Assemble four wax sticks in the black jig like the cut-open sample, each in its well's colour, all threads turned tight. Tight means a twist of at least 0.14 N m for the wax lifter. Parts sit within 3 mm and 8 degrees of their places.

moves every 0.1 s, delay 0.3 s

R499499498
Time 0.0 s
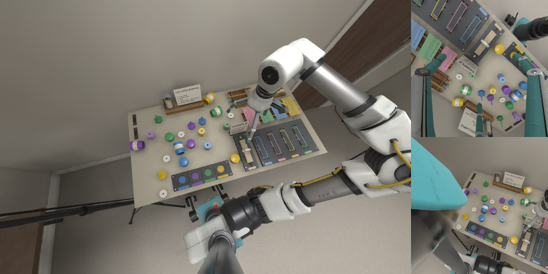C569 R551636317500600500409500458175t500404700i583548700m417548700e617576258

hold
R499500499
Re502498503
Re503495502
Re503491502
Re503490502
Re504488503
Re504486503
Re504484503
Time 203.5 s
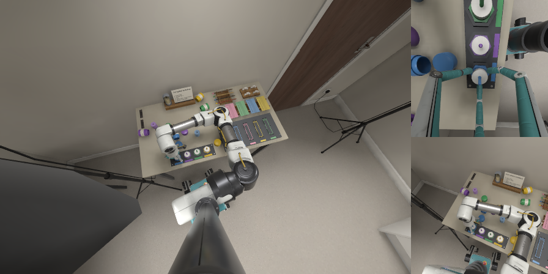C569 R454741301500600500477500403045t500472699i525514699m473515699e527681348

R498499498500465500500
R497500497500444500500
R498500497500432500500
R499499498500427500500
R500499499500425500500
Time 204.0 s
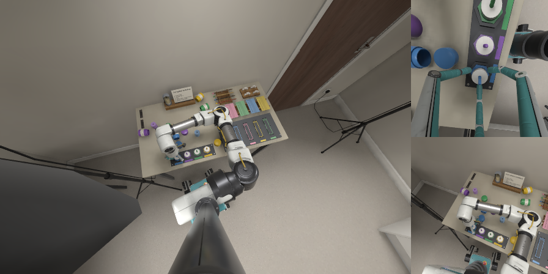C569 R453741301500600500507500400046t500471699i525515699m474515699e527679349

R500499499500425500500
R499499499500425500500
R499499499500425500500
R499499499500425500500
R500499498500424500500
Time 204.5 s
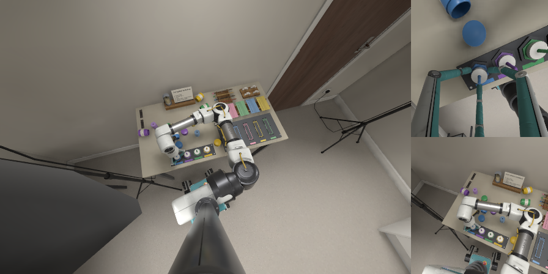C569 R453741300500600500584500445046t500471699i525515699m474515699e526674350

R500499499500424500500
R500499499500424500500
R499499499500425500500
R499499498500425500500
R499499499500425500500
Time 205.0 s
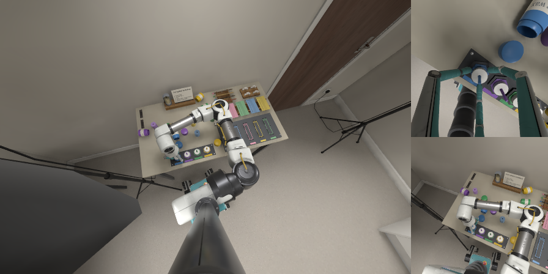C569 R453741301500600500583500555046t500471699i525515699m474515699e525667352

R500499499500424500500
R500500499499424500500
R500499498500425500500
R499499499500425500500
R499499498500425500500
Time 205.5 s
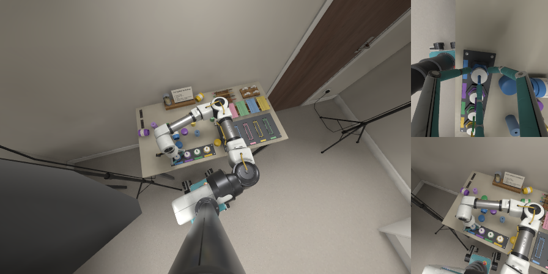C569 R453741301500600500493500600046t500471699i525515699m474515699e525662352

R499499499500424500500
R500499499500437500500
R500499499500459500500
hold
hold
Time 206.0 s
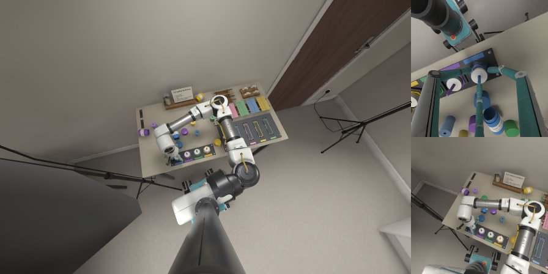C569 R453741301500600500415500553046t500471699i525515699m474515699e524659352

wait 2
Rt500502500i498499500m502499500
Rt500505500i496497500m504498500
hold
Rt500505500i496498500m504498500
Rt500505500i500501500m503498500
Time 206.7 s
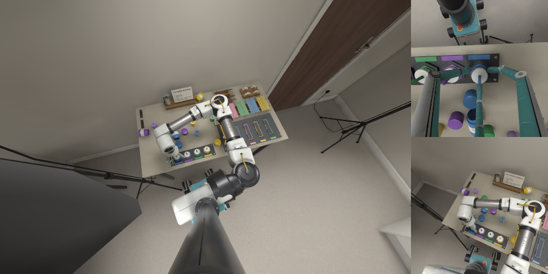C569 R453741301500600500404500529043t500472699i524514699m475514699e524658352

Rt500499500m503498501
Rt500502499i496497498m502499499
Rt500507498i490494497m508495497
R499500498500504500500m507496497
R499500498500525500500t500508498i490495498m509495498e501500500
R499500499500549500500t500508498
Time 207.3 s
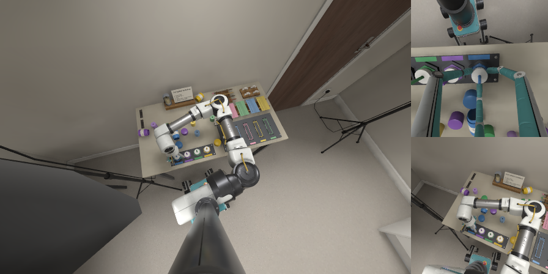C569 R453741301500600500404500529037t500475700i523513699m479512700e524658352

R499500499500567500500m509494498
R500500499500575500500i490495497m509494497
R500500499500578500500
R500500499500580500500
R500500499500580500500
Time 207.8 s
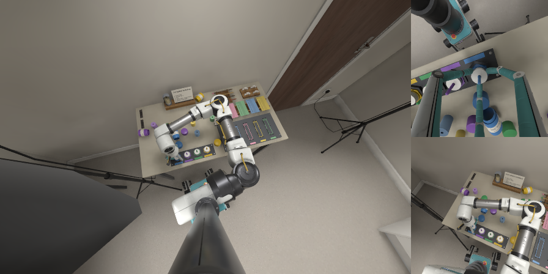C569 R453741301500600500425500566034t500477699i521512699m480512699e524659353

R500500499500580500500
R499500498500580500500
R499500498500580500500
R499500498500580500500m508493497
R500500499500580500500
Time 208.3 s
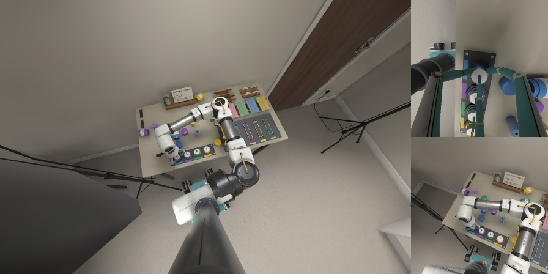C569 R453741301500600499535501594034t500477699i521512699m480512699e525665352

R500500499500580499500m509492497
R500500499500580499500
R499500498500580499500
R499500498501580500500e502512498
R499500498501580500500
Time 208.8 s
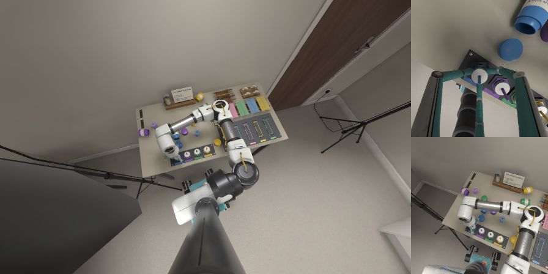C569 R453742301499600499598501520034t500477699i521512699m480512699e526669351

R499500498501580500500t500508498i489495497
R499500498500580500500
R499500498500579500500t500509498i488495497m510491497
R499500499500575500500t500510497i486494496m511491496
R499500499500568500500t500512497i485493496m513490495
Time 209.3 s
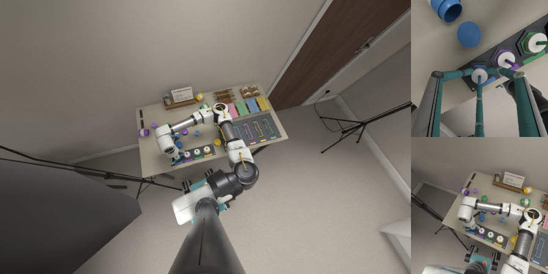C569 R453742301500600500552500414034t500477699i521512699m480512699e526676350

R499499499500548500500
R499499499500527500500
Rt500511497
Rt500508498i490495497m508493497
hold
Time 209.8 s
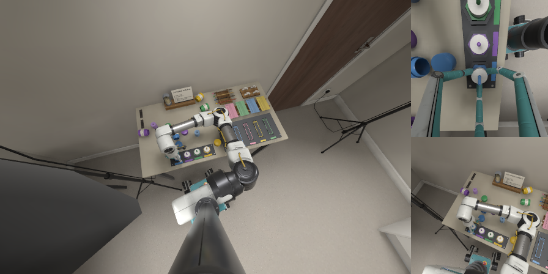C569 R453742301500600500468500405033t500477699i521512699m480511699e527682348

hold
Rt500504499i495498499m504496499
Rt500501500i499500500m501500500
Rt500499500i501500500m499500500
Rt500498500i501501500m499501500
R500500498t500498500i501501500m498501500
Rt500497500i502501500m497501500
Ri502501500
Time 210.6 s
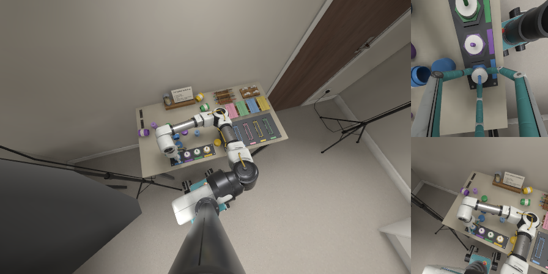C569 R453742301500600500459500409037t500476699i523513700m479512699e527683348

Rt500498500m498501500
Rt500498500
Rm499501500
R499499499500487500500
R499499499500464500500
R499499499500443500500
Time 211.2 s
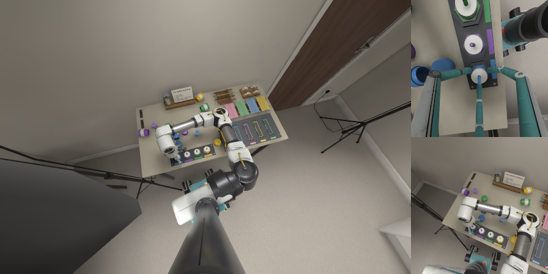C569 R453742300500600500459500409044t500471699i525514700m475514699e527683348

R500499499501430500500
R500499499501425500500
R500499499500424500500
R500499499500423500500
R499499499500423500500
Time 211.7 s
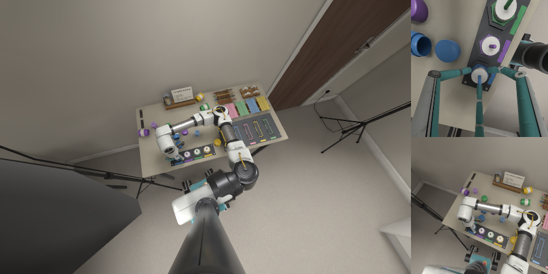C569 R453742301500600500529500404045t500471699i525514700m475514699e526678349

R500499499500423500500
R499499499500423500500
R500499499500423500500
R500499499500423500500
R500499498500423500500
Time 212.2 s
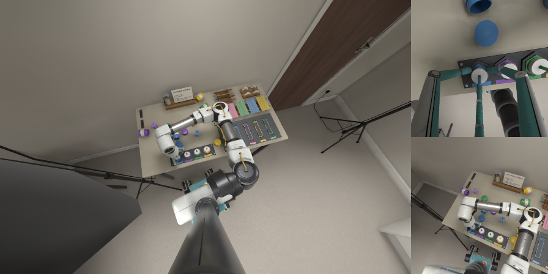C569 R453742301500600500595500470045t500471699i525514700m475514699e526672351

R499499499500423500500
R499499499500422500500
R499499499500422500500
R499499499500422500500
R500499498500423500500
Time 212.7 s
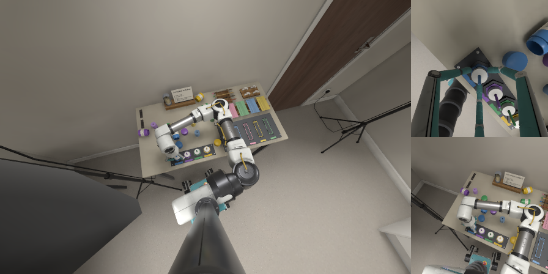C569 R453742301500600500572500570045t500471699i525514700m475514699e525667352

R500499498500423500500
R500500498500423500500
R499499499500423500500
R499499499500423500500
R499499499500436500500
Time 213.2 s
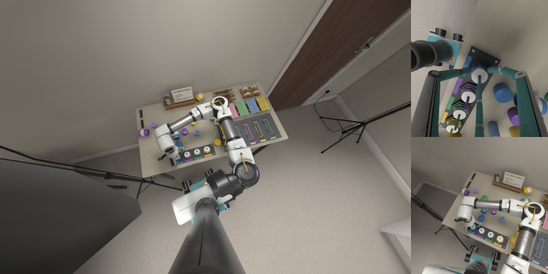C569 R453742300500600500461500592045t500471699i525514700m475514699e525661352

R500499499500458499500
hold
hold
hold
hold
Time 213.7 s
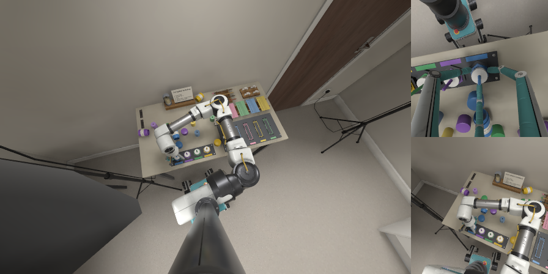C569 R453742301500600500408500540045t500471699i525514700m475514699e524659352

Rt500502500i497498500m502499500
Rt500505500i495497500m504498500
hold
Rt500505500i495497500m504498500
Rt500505500i500500499m504498500
Rt500499500m500500501
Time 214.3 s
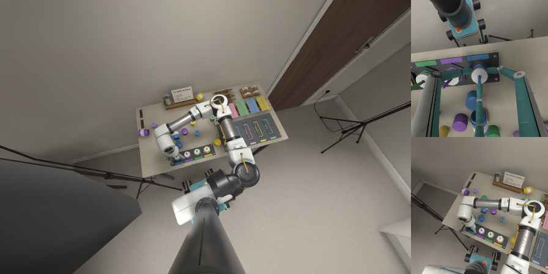C569 R453742301501600500407501537037t500475699i522513700m478513699e524659352

R499500499t500504499i493496498m505497499
Rt500508497i486492496m510493496
R499500498500504500500t500507498i489494498m509495497
R500500499500525500500t500508498i489495497m510494497
R500499499500549500500e505504501
R500500499501567500500
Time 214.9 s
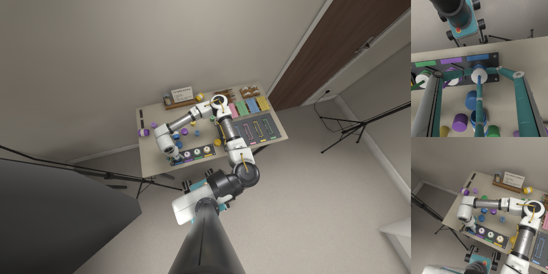C569 R453742301501600500407501538034t500477699i521511699m480512699e524659352

R500500499501575500500
R500500499501578500500
R500500499500580500500
R500500499500580500500
R500500499500580500500
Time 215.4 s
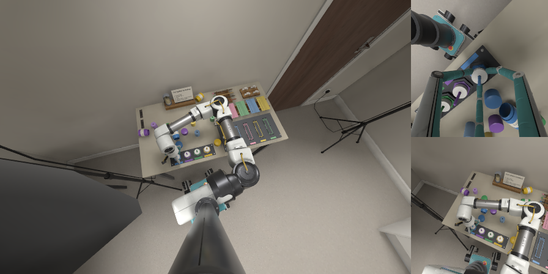C569 R453742301500600500466500594034t500477699i521511699m480512699e524661352

R500500499500580500500t500508498i486494496m511493497
R500500499501580500500t500507498i488495497m509494497
R500500498501580500500t500508498i487495497m510493497
R500500498500580500500t500507498i488496497m509494497
R500499498500580500500e503512498
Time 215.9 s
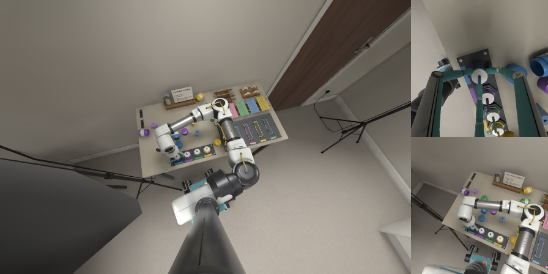C569 R453742301500600499570501571034t500477699i521511699m480512699e526666352

R500500498500580500500t500508498i486494496m510493497
R500500498500580500500t500510497i485494495m512492496
R499500498500580500500t500507498i488495496m509494497
R499500498500580500500t500508498i486495496m510493497
R499499498500580500500t500509498i485494496m512492496
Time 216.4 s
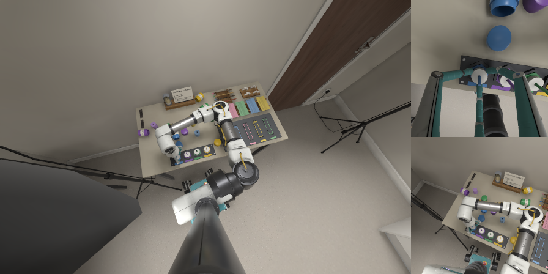C569 R453742301499600500598501479034t500477699i521511699m480512699e526671351

R499500498500580500500t500511497i483493495m514491495
R499500498500578500500
R499500498500572499500
R499499498500561499500
R499499499500541500500
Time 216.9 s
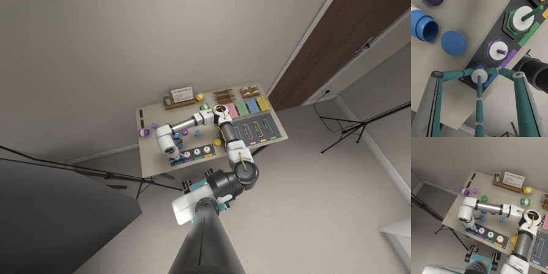C569 R453743301499600500513500401033t500477699i520511699m480512699e527679349

R499499499500522500500t500509498i486494496m511493496
Rt500507499i488496497m509494498
hold
R499499499501501500500m510494497
Ri488495497
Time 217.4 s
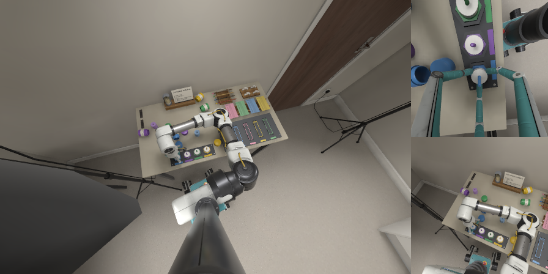C569 R453743301500600500459500409033t500477699i520511699m479512699e527684347

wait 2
Rt500503499i494497498m505497498
Rt500499500i499500500m500500501
Ri501501500m499500500
Rt500499500i501501500m499501500
Rt500498500i501501500m498501500
Rt500497500i502501500m497501500
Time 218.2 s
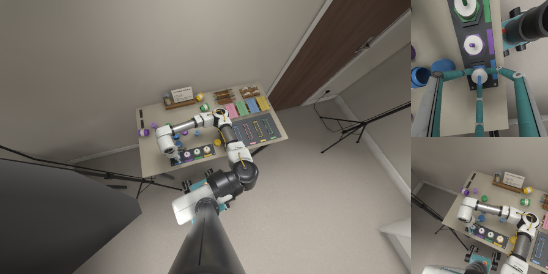C569 R453742301500600501458500409037t500476699i522512700m478513700e527683347

Rt500496500i503502500m497502500
hold
Ri501501500
hold
R500500498500487500500
R500500498500464500500
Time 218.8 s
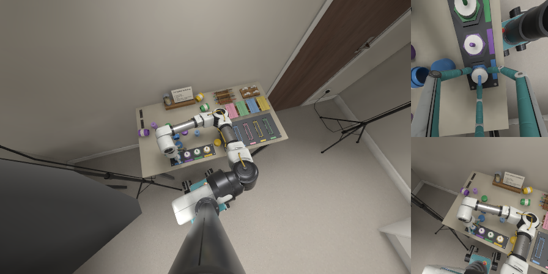C569 R453743301500600501458500409045t500471699i525515700m475515700e527683347

R499499499500442500500
R499499499500430500500
R499499499500425500500
R500499499500423500500
R500499499500423500500
